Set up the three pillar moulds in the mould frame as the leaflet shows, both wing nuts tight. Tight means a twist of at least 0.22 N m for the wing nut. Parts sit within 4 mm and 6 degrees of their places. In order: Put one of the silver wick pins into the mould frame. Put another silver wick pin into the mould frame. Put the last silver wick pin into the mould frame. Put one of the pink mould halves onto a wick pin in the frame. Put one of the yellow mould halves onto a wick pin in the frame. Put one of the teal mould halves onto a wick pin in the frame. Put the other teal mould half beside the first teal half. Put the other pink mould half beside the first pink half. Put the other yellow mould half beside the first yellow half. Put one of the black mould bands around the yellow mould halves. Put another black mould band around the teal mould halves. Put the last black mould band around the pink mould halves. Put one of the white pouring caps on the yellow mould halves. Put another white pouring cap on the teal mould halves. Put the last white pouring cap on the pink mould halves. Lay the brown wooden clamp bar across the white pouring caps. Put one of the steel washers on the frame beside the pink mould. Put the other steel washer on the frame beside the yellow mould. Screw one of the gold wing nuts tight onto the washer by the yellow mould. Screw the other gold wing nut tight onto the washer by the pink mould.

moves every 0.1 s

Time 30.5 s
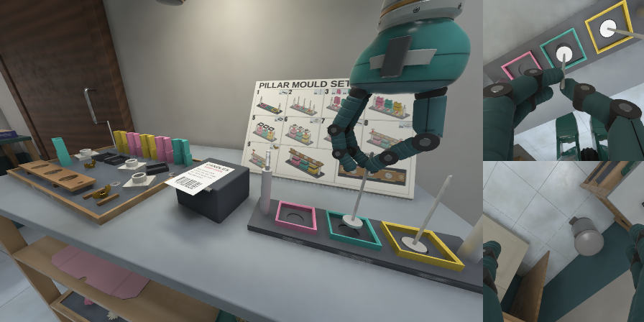C522 R598476211500600499460501592126t500425646i512574647m488574647e601443142 L542520298500600501563501422001t500505642i512492643m488482647e473457325 E540522

L500501501
L500503502
L500504502
L500505502
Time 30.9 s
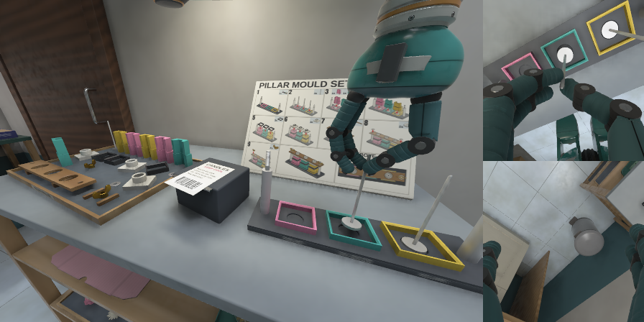C522 R598476211500600499460501592126t500425646i512574647m488574647e601443142 L542522299500600501563501422001t500505642i512492643m488482647e473457326 E540522

L500506502
L500506501
hold
hold
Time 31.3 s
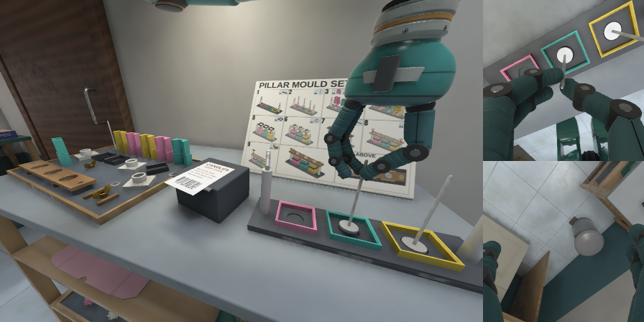C522 R598476211500600499460501592126t500425646i512574647m488574647e601443142 L542524299500600501563501422001t500505642i512492643m488482647e473458326 E540522

hold
L501500500
L501501499
L501502499
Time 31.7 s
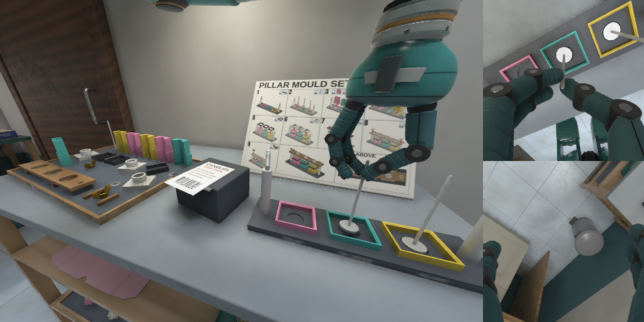C522 R598476211500600499460501592126t500425646i512574647m488574647e601443142 L543524299500600501563501422001t500505642i512492643m488482647e473459326 E540522

L500502500
L500502500
L500503500
L500503500
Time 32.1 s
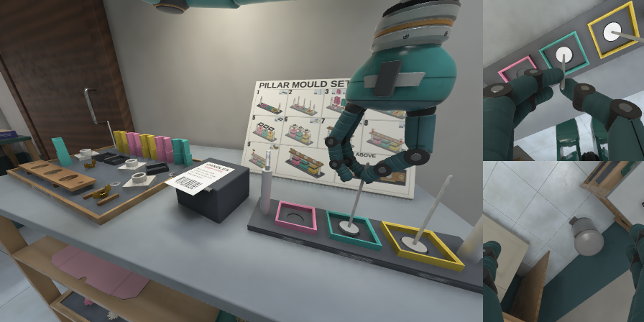C522 R598476211500600499460501592126t500425646i512574647m488574647e601443142 L543525299500600501563501422001t500505642i512492643m488482647e473459326 E540522

L500503500
hold
hold
L500500500
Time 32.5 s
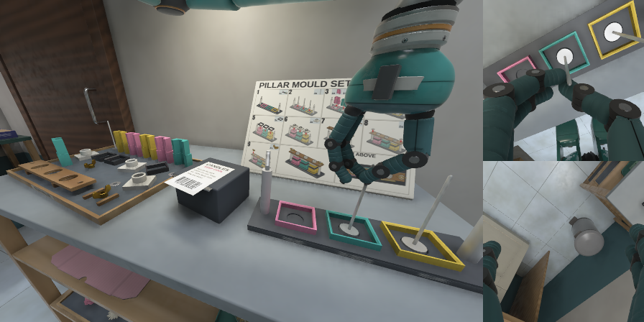C522 R598476211500600499460501592126t500425646i512574647m488574647e601443142 L543526299500600501563501422000t500504641i512495642m488482647e473460326 E540522

hold
hold
hold
Lt500508503i500490505m500503500
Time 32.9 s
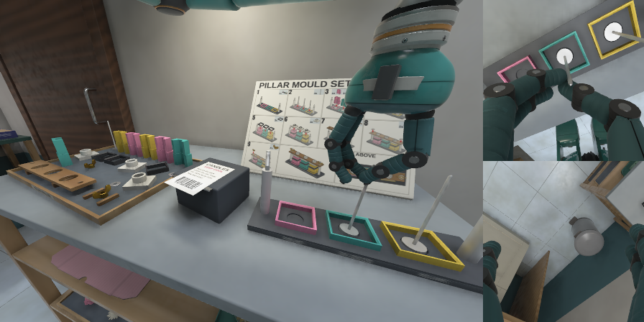C522 R598476211500600499460501592126t500425646i512574647m488574647e601443142 L543526299500600501563501422000t500503641i512495642m488482647e473460326 E540522

L500499500t500516505i500487505m500501500
Lt500515504m500499500
Lm500499500
hold
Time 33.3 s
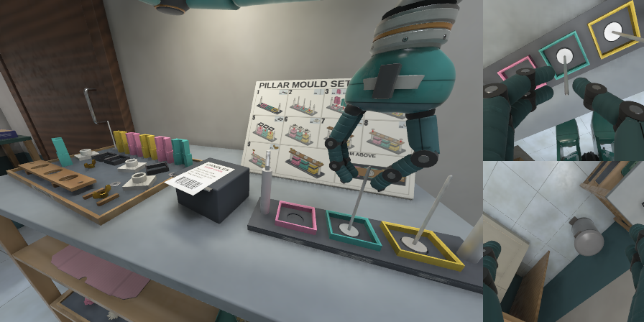C522 R598476211500600499460501592126t500425646i512574647m488574647e601443142 L543525299500600501563501422019t500519645i512483647m488482647e473459326 E540522

hold
L500499500
L500496500
L500487500
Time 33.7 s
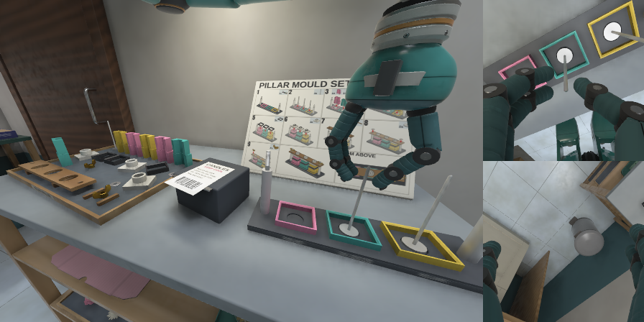C522 R598476211500600499460501592126t500425646i512574647m488574647e601443142 L543524299500600501563501422020t500519645i512482647m488482647e473459326 E540522

L500477500
L499470501
L494469503
L481475509500498500500
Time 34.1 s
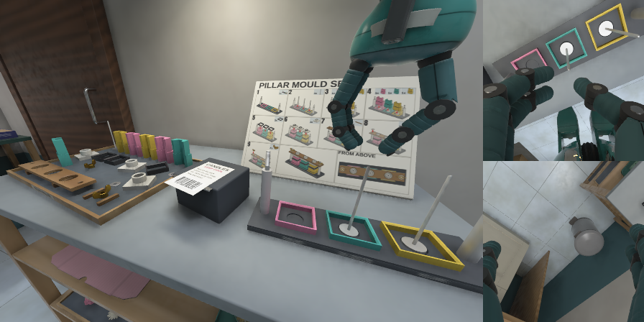C522 R598476211500600499460501592126t500425646i512574647m488574647e601443142 L541511300501600501563501423020t500519645i512482647m488482647e471453325 E540522

L466483516500497500500
L453489521500496500500
L446494524500495501500
L444499525499494501500e440495503
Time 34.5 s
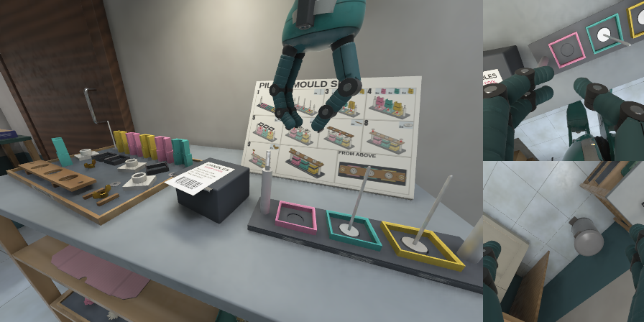C522 R598476211500600499460501592126t500425646i512574647m488574647e601443142 L520507310500600501569501427020t500519645i512482647m488482647e451450330 E540522

L444501525499495500500
L444501526500495500500
L443502526500495501500
L443502525500495501500
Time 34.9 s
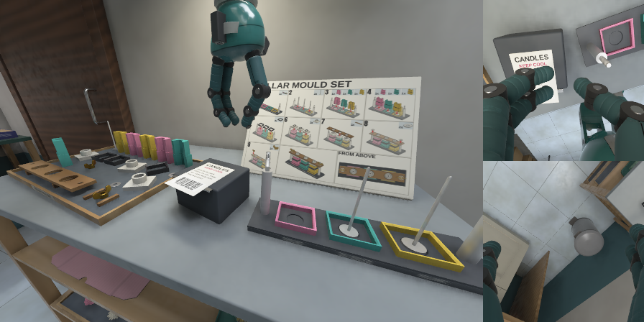C522 R598477211500600499460501592126t500425646i512574647m488574647e601443142 L495508322501600501574500433020t500519645i512482647m488482647e423449327 E540522

L443502525500494501500
L444502525500494501500
L444501526500495501500
L444501526501495501500
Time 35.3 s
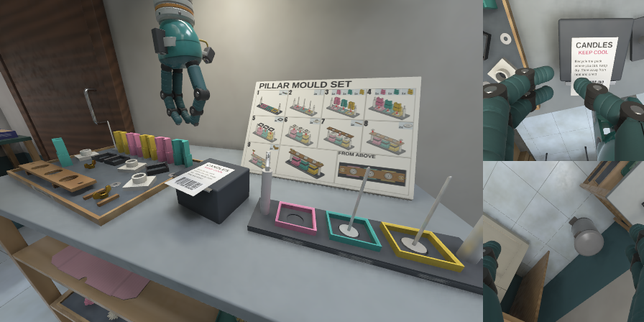C522 R598477211500600499460501592126t500425646i512574647m488574647e601443142 L470509333500600501580500439020t500519645i512482647m488482647e400448317 E540522

L444502526501495500500
L443502526500495500500
L443502525500494501500
L443502525500494501500e480497475
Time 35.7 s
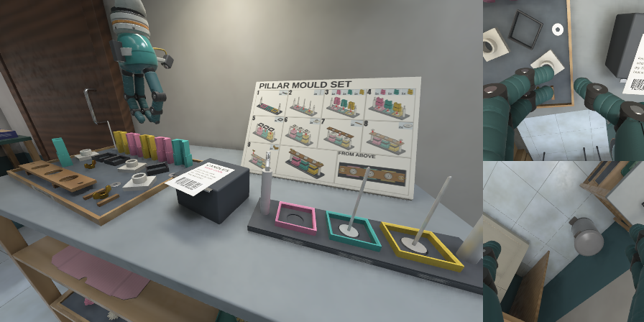C522 R598477211500600499460501592126t500425646i512574647m488574647e601443142 L445510345500600501585500447020t500519645i512482647m488482647e386444303 E540522

L443502526500495501500
L444502526501495500500
L443502525501495501500
L443502525500495501500
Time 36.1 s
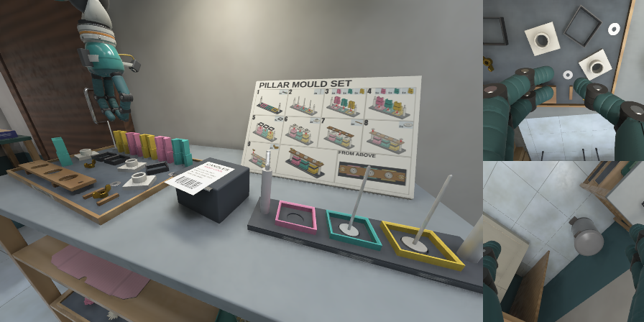C522 R598476211500600499460501592126t500425646i512574647m488574647e601443142 L420511357500600500588500453020t500519645i512482647m488482647e380443295 E540522

L443502525500494501500
L443502526501494501500
L444502525501495501500e500506504
L444502525501495501500e503507510
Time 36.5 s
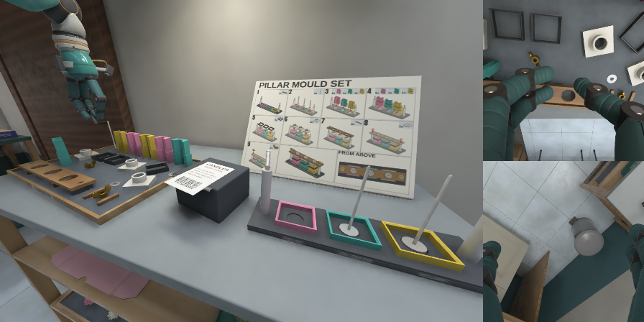C522 R598476211500600499460501592126t500425646i512574647m488574647e601443142 L395512368500600501592500461020t500519645i512482647m488482647e380443295 E540522

L446502525501495500500
L451503521500495501500
L461504517500496501500
L476506511
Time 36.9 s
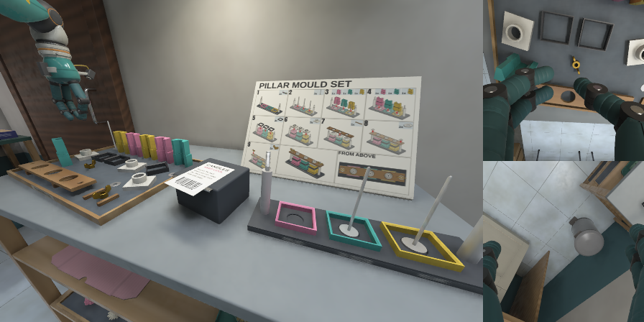C522 R598477211500600499460501592126t500425646i512574647m488574647e601443142 L376513377500600500594500467020t500519645i512482647m488482647e384447303 E540522

L488507506
hold
hold
L500501500
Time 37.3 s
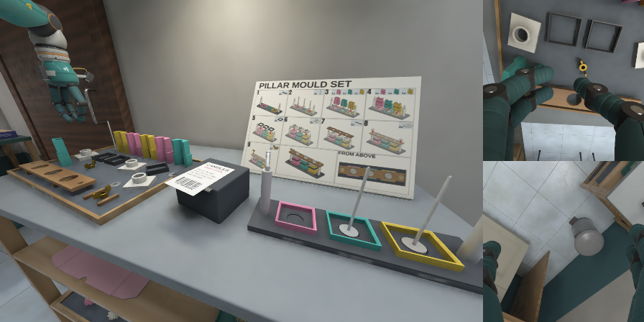C522 R598477211500600499460501592126t500425646i512574647m488574647e601443142 L374515378500600501594500467020t500519645i512482647m488482647e385448305 E540522

hold
hold
B499503498
B496509495
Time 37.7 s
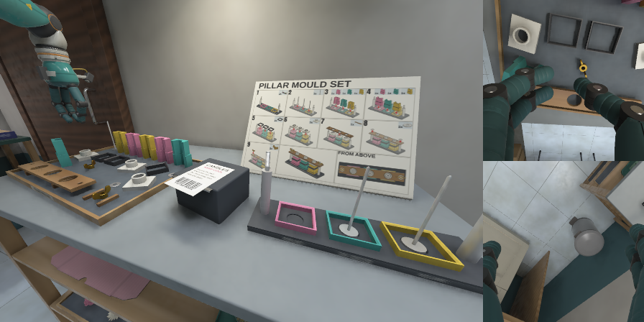C522 R598477211500600499460500592126t500425646i512574647m488574647e601443142 L374515378499600501594501467020t500519645i512482647m488482647e385448304 E540522

B493515491
B490521487
B488526484
B487530482
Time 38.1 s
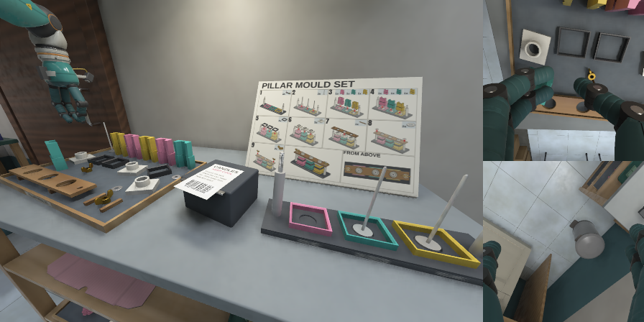C522 R598477211500600499460500592126t500425646i512574647m488574647e603443142 L374515378500600501594501467020t500519645i512482647m488482647e386448303 E540522

B486532480
B485534479
L500500500 B485535479
B486534479
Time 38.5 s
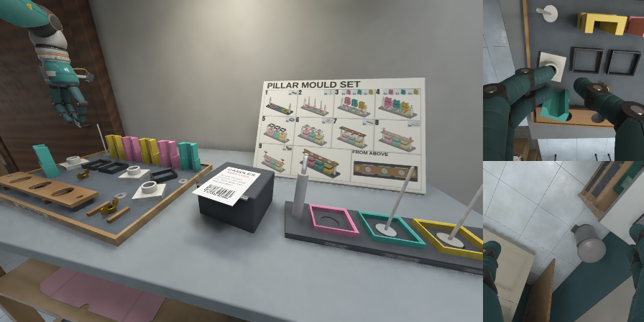C522 R598477211500600499460501592126t500425646i512574647m488574647e604443142 L374515378500600501594501467020t500519645i512482647m488482647e387448303 E540522

B486532480
B487529482
B489524485
B492519488
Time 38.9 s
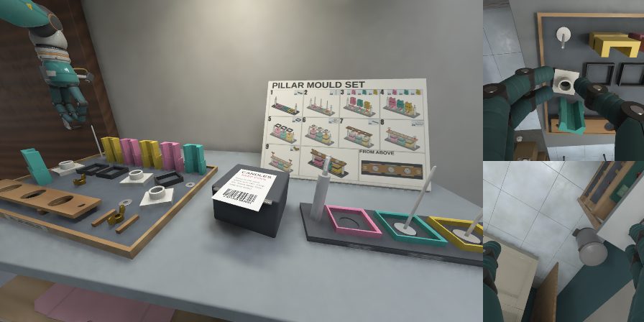C522 R598476211500600499460501592126t500425646i512574647m488574647e603443142 L374515378500600501594500467020t500519645i512482647m488482647e387448304 E540522

B494514491
B496508495
hold
hold
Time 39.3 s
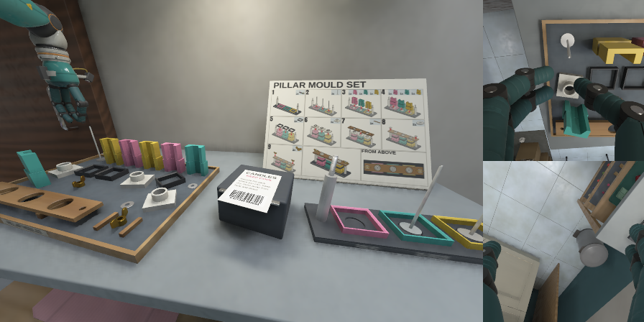C522 R598477211500600499460501592126t500425646i512574647m488574647e601443142 L374515378500600501594500467020t500519645i512482647m488482647e386448305 E540522

hold
hold
hold
hold
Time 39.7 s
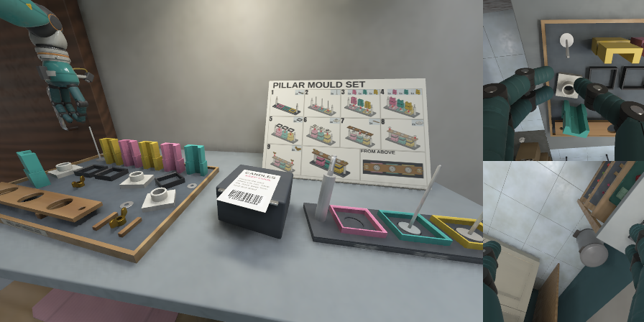C522 R598477211500600499460501592126t500425646i512574647m488574647e601443142 L374515378500600501594501467020t500519645i512482647m488482647e386448304 E540522

hold
hold
L504505506
L506511511
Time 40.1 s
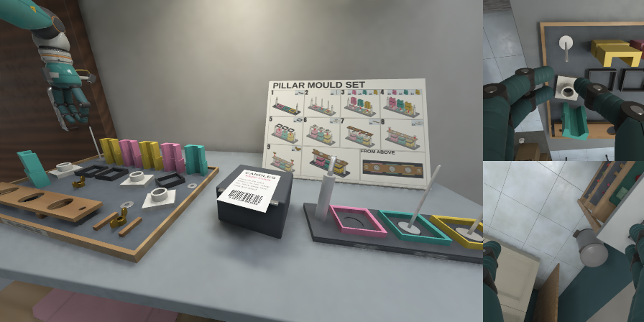C522 R598477211500600499460501592126t500425646i512574647m488574647e601443142 L375517380500600501594500467020t500519645i512482647m488482647e386448306 E540522

L505516509
L503518505
L501518502
L500516500
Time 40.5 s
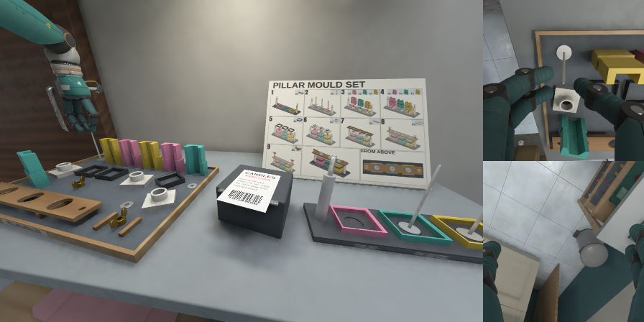C522 R598477211500600499460501592126t500425646i512574647m488574647e601443142 L376524382500600500594501467020t500519645i512482647m488482647e389451309 E540522

L499510500
hold
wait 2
Lt500495499i500505499
Lt500494498
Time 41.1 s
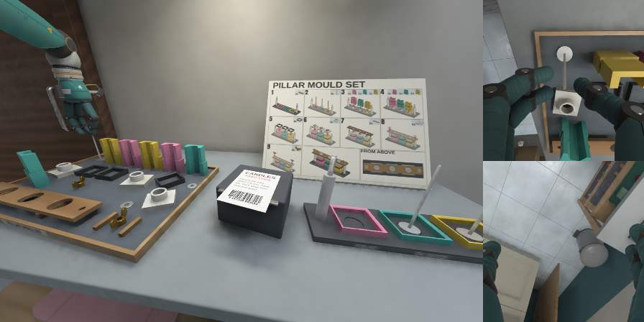C522 R598477211500600499460501592126t500425646i512574647m488574647e601443142 L376526382500600501594501467019t500519645i512483647m488482647e389451310 E540522

Lt500494498
Lt500494498i500505498
Lt500495499i500505498
Lt500495499
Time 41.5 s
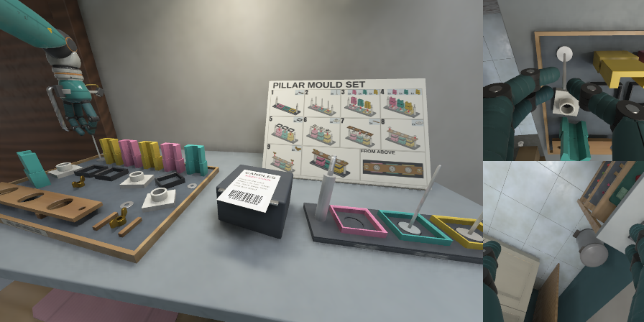C522 R598477211500600499460501592126t500425646i512574647m488574647e601443142 L376526382500600501594501467009t500511643i512489645m488482647e389451310 E540522

Lt500496499i500505498
Lt500495499i500504498
Lt500495499i500504498
Li500504498
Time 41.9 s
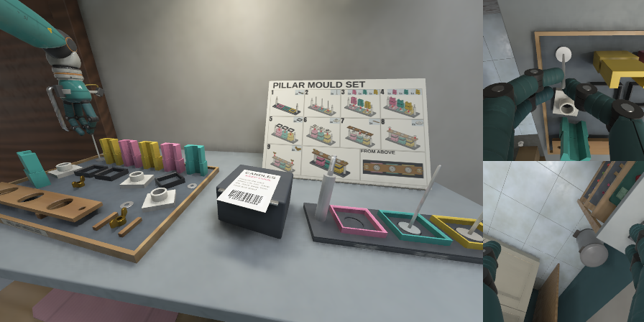C522 R598477211500600499460501592126t500425646i512574647m488574647e601443142 L376526382500600501594501467002t500506642i512492643m488482647e389451310 E540522

Lt500495498
hold
L501499499i500504498
L501491499500499501500
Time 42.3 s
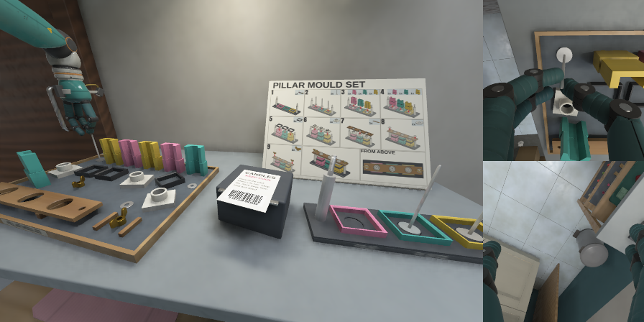C522 R598477211500600499460501592126t500425646i512574647m488574647e601443142 L376526382500600501594501467001t500505642i512492643m488482647e389451309 E540522

L501481500
L502472499
L504466499
L508458498
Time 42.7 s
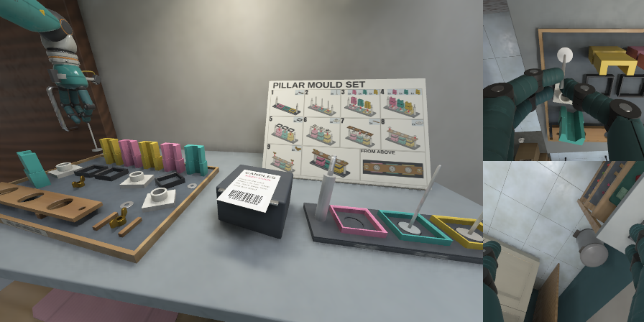C522 R598477211500600499460501592126t500425646i512574647m488574647e601443142 L378514381499600501595501468001t500505642i512492643m488482647e388449307 E540522

L512452497500499500500
L520450496
L527452494
L535457492
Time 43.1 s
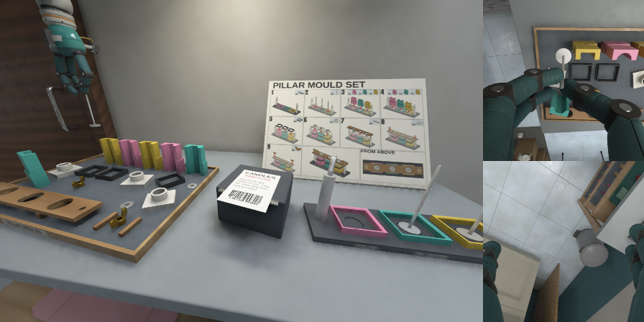C522 R598477211500600499460501592126t500425646i512574647m488574647e601443142 L386493379499600501595502469001t500505642i512492643m488482647e387445305 E540522

L541463491500499499500
L547471490
L551478489499499500500
L554485489499499500500
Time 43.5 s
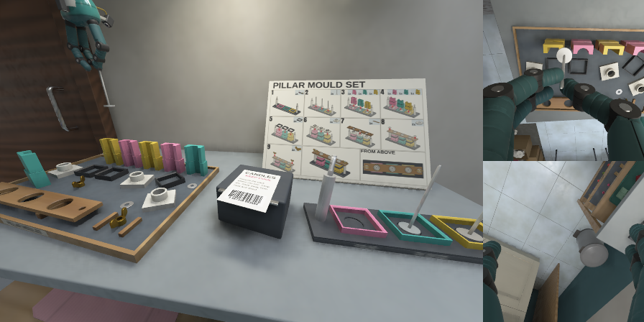C522 R598477211500600499460501592126t500425646i512574647m488574647e601443142 L405479374499600502595502470001t500505642i512492643m488482647e388444305 E540522

L555490488499499499500
L556495487500499499500
L555498487500498499500
L555499486
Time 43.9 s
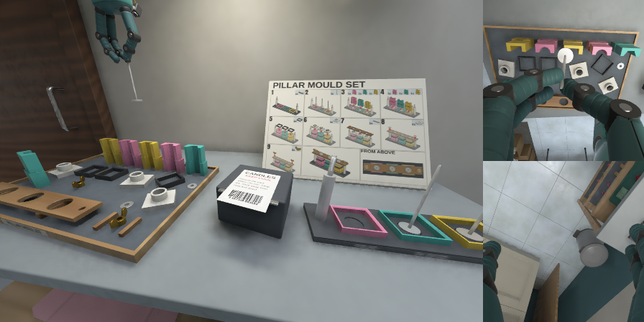C522 R598477211500600499460501592126t500425646i512574647m488574647e601443142 L430476368499600502596502472001t500505642i512492643m488482647e392444309 E540522

L555499485499499500500e517499513
L555499483499499500500e520496514
L555498482499499499500
L554499481500498499500
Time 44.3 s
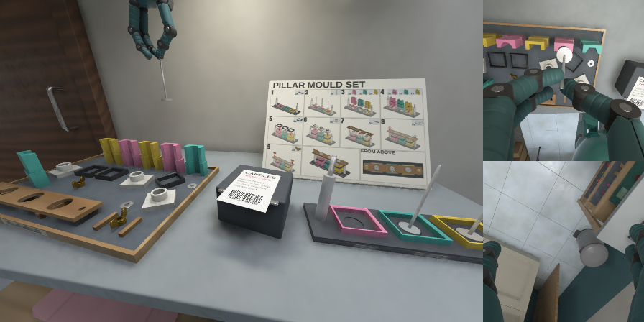C522 R598477211500600499460501592126t500425646i512574647m488574647e601443142 L454476361498600501596502473001t500505642i512492643m488482647e401443315 E540522

L553499479
L552499478499499499500
L552499477499499500500
L552499475500499500500
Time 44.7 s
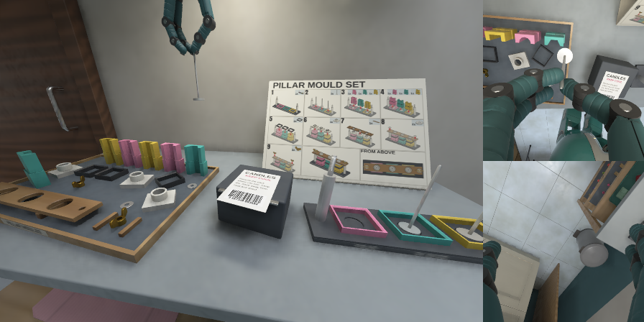C522 R598477211500600499460501592126t500425646i512574647m488574647e601443142 L477475351498600501597502475001t500505642i512492643m488482647e414442322 E540522

L551499474500499499500e534496511
L550499473500499499500e536492508
L549499472499498500500
L549498471
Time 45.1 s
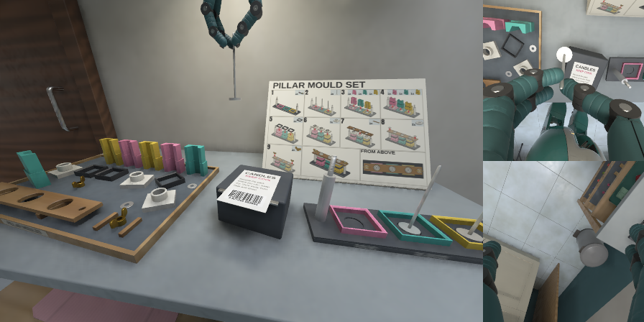C522 R598477211500600499460501592126t500425646i512574647m488574647e601443142 L499475338499600501597502478001t500505642i512492643m488482647e430440326 E540522

L549500470500499499500
L548501469500499499500
L547503468500499500500
L546509469500499500500
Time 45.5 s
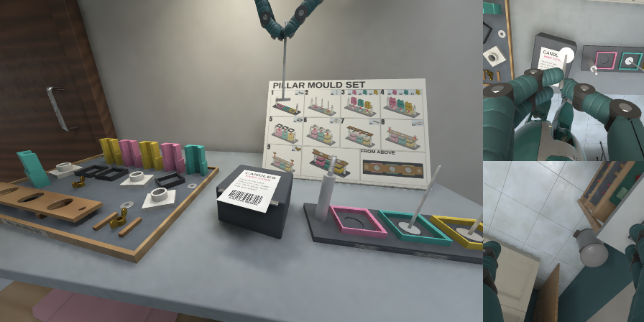C522 R598477211500600499460501592126t500425646i512574647m488574647e601443142 L520475324498600501598502479001t500505642i512492643m488482647e450439326 E540522

L545515470500499499500
L543522472500499499500e538504494
L539529473500499500500e536507493
L533537477500499500500
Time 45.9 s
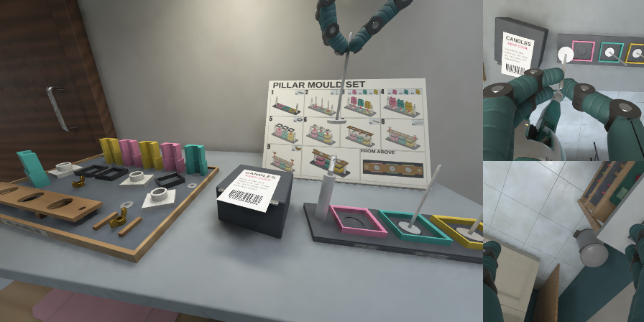C522 R598477211500600499460501592126t500425646i512574647m488574647e601443142 L539484311498600501598502481001t500505642i512492643m488482647e468441323 E540522

L528543481500499499500
L521550486
L514551490
L508547494
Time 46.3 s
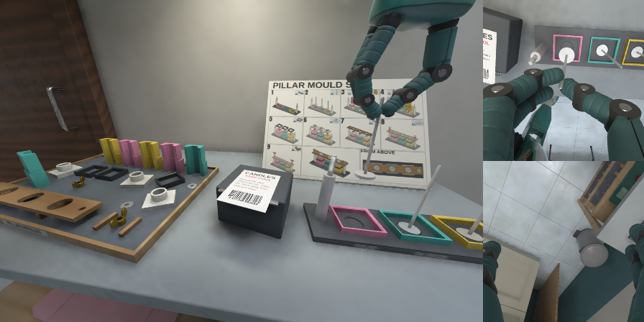C522 R598477211500600499460501592126t500425646i512574647m488574647e601443142 L548506305499600501598502482001t500505642i512492643m488482647e477451322 E540522

L504540497
L502532498
L501524499
L500513500
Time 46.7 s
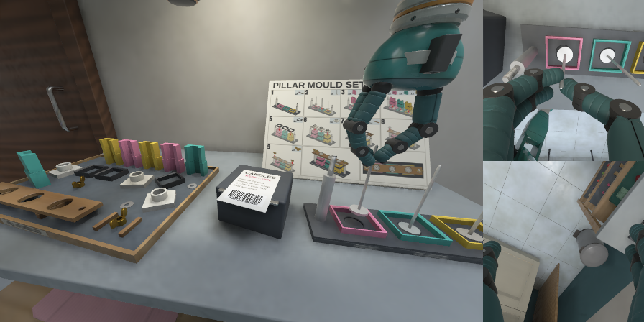C522 R598477211500600499460501592126t500425646i512574647m488574647e601443142 L550520304499600501598501482001t500505642i512492643m488482647e479458323 E540522

hold
hold
hold
L499501499
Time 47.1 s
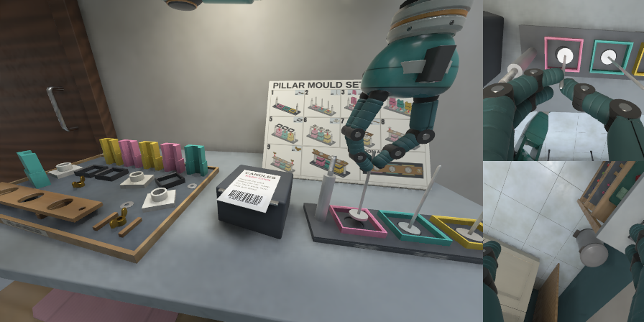C522 R598477211500600499460501592126t500425646i512574647m488574647e601443142 L550521304499600501598501482001t500505642i512492643m488482647e478459323 E540522

L498502499
L498503500
L498504500
L498505500
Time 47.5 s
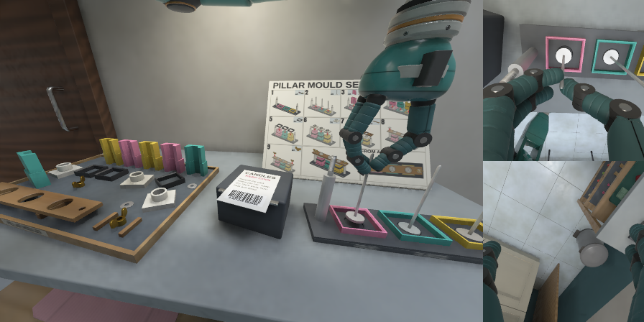C522 R598477211500600499460501592126t500425646i512574647m488574647e601443142 L549523303499600501598501482001t500505642i512492643m488482647e478460324 E540522

L498504500
L499502500
L500501500
hold
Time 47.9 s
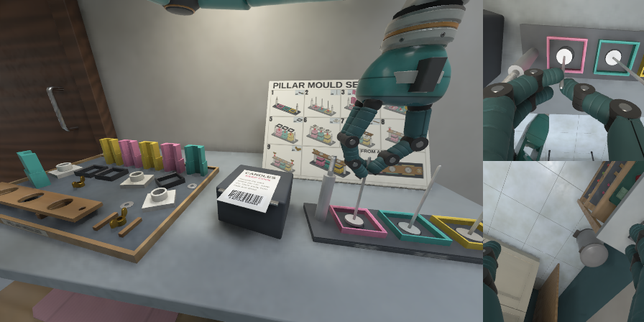C522 R598477211500600499460501592126t500425646i512574647m488574647e601443142 L548524303499600501598501482001t500505642i512492643m488482647e477460324 E540522

hold
hold
L501500500
hold
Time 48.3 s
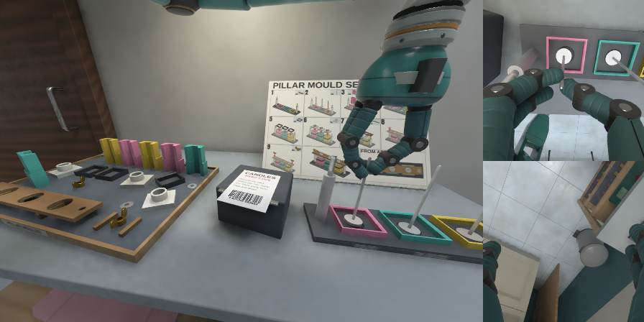C522 R598477211500600499460501592126t500425646i512574647m488574647e601443142 L549524303499600501598501482001t500505642i512492643m488482647e478460324 E540522

L501500501
L501500501
L501501500
hold
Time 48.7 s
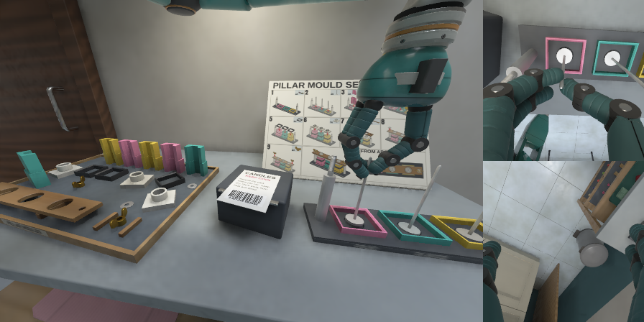C522 R598477211500600499460501592126t500425646i512574647m488574647e601443142 L549524304499600501598501482001t500505642i512492643m488482647e478460324 E540522

hold
hold
hold
hold
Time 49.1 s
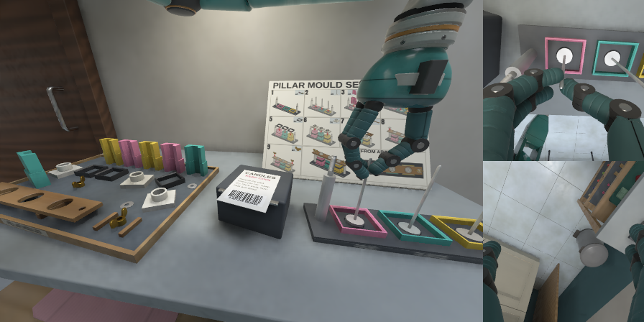C522 R598477211500600499460501592126t500425646i512574647m488574647e601443142 L549524304499600501598501482001t500505642i512492643m488482647e478460324 E540522

L500501500
L500502500
L500502500
L500502500
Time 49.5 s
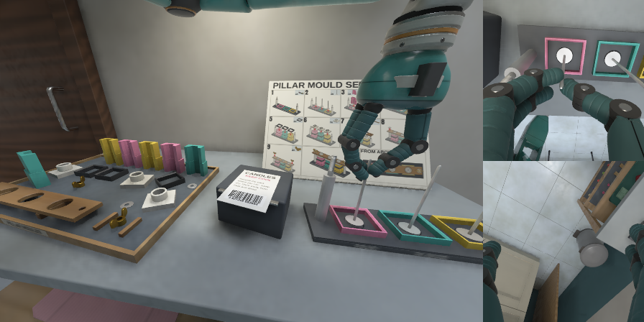C522 R598477211500600499460501592126t500425646i512574647m488574647e601443142 L549525304499600501598501482001t500505642i512492643m488482647e478461324 E540522

L500503500
L500503500
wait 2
Lt500498499i500503499
L500500500t500499500i500501500
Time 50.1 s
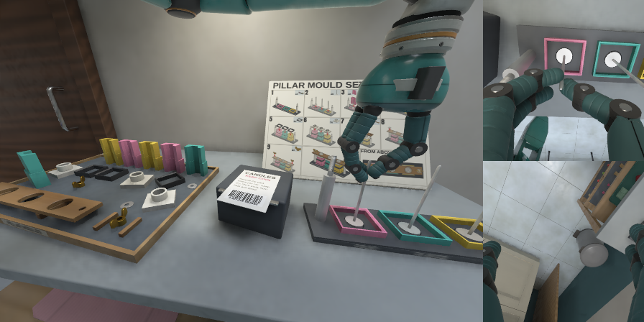C522 R598477211500600499460501592126t500425646i512574647m488574647e601443142 L549526304499600501598501482000t500505642i512492643m488482647e478461324 E540522

Lt500501500i500499500m500499500
Lt500502500i500498500m500497500
Lt500504500i500497500m500496500
Lt500505500i500496500m500495500
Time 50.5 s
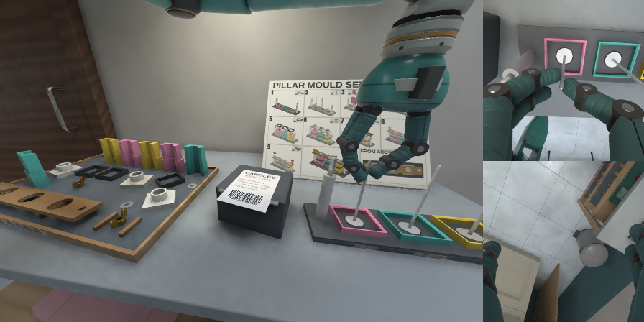C522 R598477211500600499460501592126t500425646i512574647m488574647e601443142 L549526304499600501598501482006t500507642i512489643m488479647e478461324 E540522

L500499500t500519502i500485502m500489500
L500496500t500526503i500476503m500482500
L500486500t500527503i500476503m500482500
L499475501m500489500
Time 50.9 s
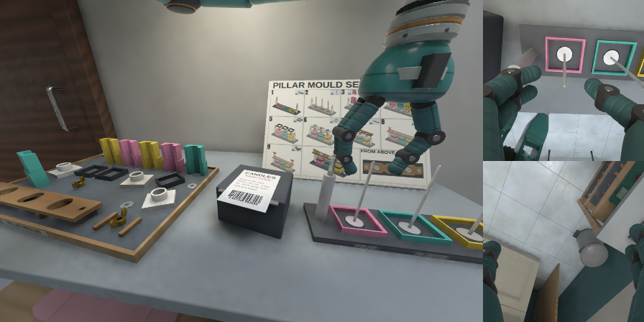C522 R598477211500600499460501592126t500425646i512574647m488574647e601443142 L549521304499600501598501482052t500534645i512467647m488462647e478460323 E540522

L498469502i500491500m500496499
L493469504t500504500
L479477510499501500500i500498500e478485506
L464486517498502501500
